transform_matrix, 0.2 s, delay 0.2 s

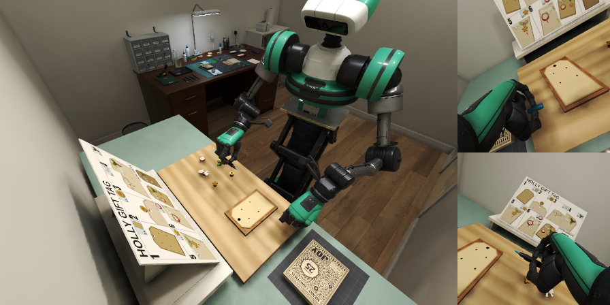R 550 -79 1005, 39 16 -90, 92 -8 39, 1, tips 17 35 107, 18 56 109, 7 46 63, -10 43 56, -22 41 51. L 541 184 913, -2 -21 -98, -99 16 -2, 1, tips 18 -33 107, 20 -54 108, 6 -45 63, -10 -43 55, -22 -41 51. Base. Camera 953 272 1543, -56 -48 -67, -65 76 0
right matrix: 0.013 0.919 0.395 0.550 0.983 -0.084 0.164 -0.079 0.183 0.386 -0.904 1.005; gripper: 0.001; thumb: 0.017 0.035 0.107; index: 0.018 0.056 0.109; middle: 0.007 0.046 0.063; ring: -0.010 0.043 0.056; little: -0.022 0.041 0.051
left matrix: -0.158 -0.987 -0.015 0.541 -0.965 0.157 -0.211 0.184 0.211 -0.019 -0.977 0.913; gripper: 0.001; thumb: 0.018 -0.033 0.107; index: 0.020 -0.054 0.108; middle: 0.006 -0.045 0.063; ring: -0.010 -0.043 0.055; little: -0.022 -0.041 0.051
base: 0.000 0.000 0.000

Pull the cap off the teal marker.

right matrix: 0.012 0.919 0.395 0.549 0.983 -0.084 0.164 -0.079 0.184 0.386 -0.904 1.005; gripper: 0.000; thumb: 0.019 0.051 0.098; index: 0.022 0.041 0.099; middle: 0.007 0.046 0.062
left matrix: -0.155 -0.988 -0.027 0.541 -0.966 0.157 -0.206 0.186 0.208 -0.005 -0.978 0.881; gripper: 0.000; thumb: 0.018 -0.039 0.105; index: 0.021 -0.047 0.103
